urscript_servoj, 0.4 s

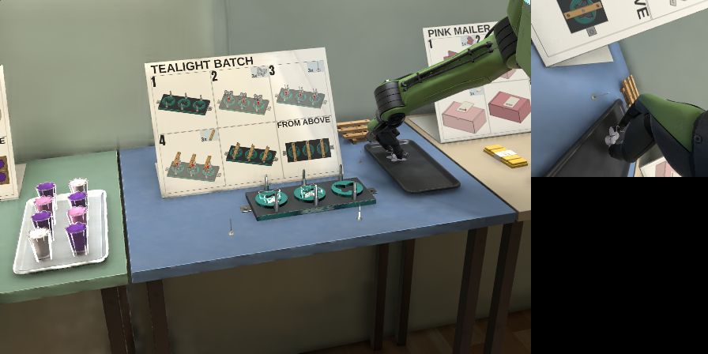R joints -19 48 74 -63 60, 233 -637 23, -44 -28 -85, 53 -85 0, 15, tips 15 27 125, 15 69 126, 7 43 69, -10 41 61. Torso joints 832. Base. Camera 340 800 648, 13 -89 -44, -99 -13 -3
servoj([-0.3249, 0.8371, 1.2913, -1.1036, 1.0421])
rq_move(216)
set_thumb([0.015, 0.027, 0.125])
set_index([0.015, 0.069, 0.126])
set_middle([0.007, 0.043, 0.069])
set_ring([-0.010, 0.041, 0.061])
set_torso([0.832])
set_base([0.000, 0.000, 0.0000])

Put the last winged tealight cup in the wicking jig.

servoj([-0.3643, 0.8700, 1.3595, -1.1442, 1.0607])
rq_move(255)
set_thumb([0.015, 0.032, 0.124])
set_index([0.015, 0.064, 0.125])
set_base([0.000, 0.000, 0.0004])
